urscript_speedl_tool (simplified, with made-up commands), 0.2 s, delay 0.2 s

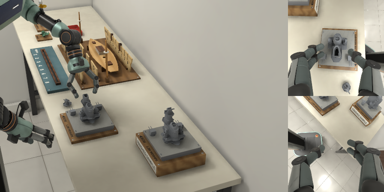R -324 821 1083, 38 79 48, 91 -23 -34, 57, tips 0 -38 145, 12 37 147, -12 37 147. L -234 899 1521, 27 82 -50, -92 7 -39, 61, tips 0 40 146, 12 -38 146, -12 -38 146. Base. Camera 1041, 0 52 86, 100 -1 0

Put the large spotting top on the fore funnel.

right: speedl(in_tool([0.000, 0.000, 0.000, 0.00, 0.00, 0.00]), a=5)
right: rq_move(139)
right: set_thumb([0.000, 0.000, 0.000])
right: set_index([0.000, 0.000, 0.000])
right: set_middle([0.000, 0.000, 0.000])
left: speedl(in_tool([-0.052, 0.029, -0.057, -0.33, 0.06, 0.53]), a=5)
left: rq_move(117)
left: set_thumb([0.000, 0.000, 0.000])
left: set_index([0.000, 0.000, 0.000])
left: set_middle([0.000, 0.000, 0.000])
set_base([0.000, 0.000, 0.00])
